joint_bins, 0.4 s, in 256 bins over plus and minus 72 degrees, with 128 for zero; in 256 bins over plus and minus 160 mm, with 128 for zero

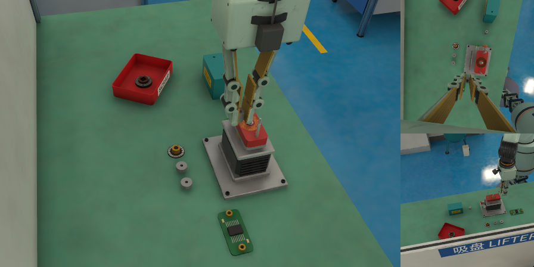R joints -44 30 115 1 34 -122, 513 476 236, 1 2 -100, -25 -97 -2, 15. Torso joints 166. Base. Camera 102 818 732, 58 -36 -73, -50 -87 3

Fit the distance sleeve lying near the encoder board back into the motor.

133 127 136 128 122 123 14 128 128 128 128
